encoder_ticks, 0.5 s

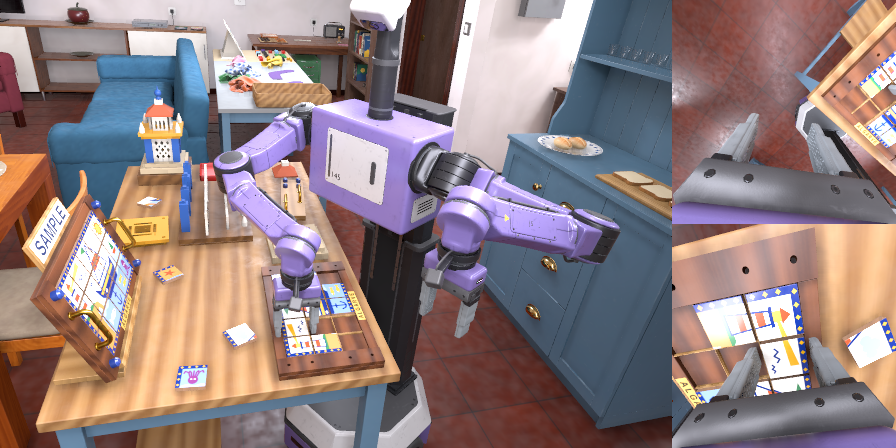R joints 77 -4 88 77 -70 -104 -123, 428 127 30, 0 0 -100, 84 -54 0, 67. L joints 123 104 73 128 -35 -136 -105, 339 420 192, 0 0 -100, -4 -100 0, 67. Torso joints 717. Base. Camera 979 725 733, -65 -59 -48, -70 71 6
2926,2007,3049,2925,1257,864,647,67,3452,3229,2876,3506,1651,496,854,67,717,0,0,2048

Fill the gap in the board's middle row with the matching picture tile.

2992,2094,3069,3042,1340,819,764,67,3452,3228,2877,3507,1652,495,856,67,716,0,0,2048
